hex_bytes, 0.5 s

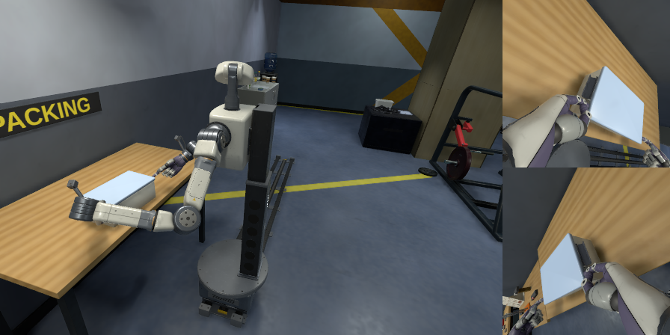R -412 627 1152, -33 10 -94, -64 70 30, 0, tips 32 78 94, 28 100 124, 6 41 64, -10 37 59, -22 37 54. L -519 628 865, 32 26 91, 73 -68 -6, 0, tips 33 -78 94, 28 -101 124, 5 -40 64, -10 -38 59, -22 -38 54. Base. Camera 767, 3 44 90, 100 -7 0

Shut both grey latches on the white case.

7F787C78B821789691FFF80080080080A82F7EB8008008008008008008008008007F07867A28227DF946FFF8008008008017D27ED800800800800800800800800800800800800
